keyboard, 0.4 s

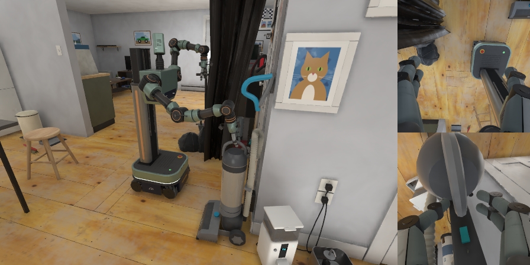R 237 502 1064, 32 94 11, 23 -19 95, 41, tips 0 -31 145, 12 28 146, -12 27 146. L 45 212 1803, 0 100 0, -28 0 -96, 126, tips 0 75 145, 12 -74 147, -12 -74 147. Camera 1195, 0 38 92, 100 -1 0

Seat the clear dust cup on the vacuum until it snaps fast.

R> a4 f26 s3 x1
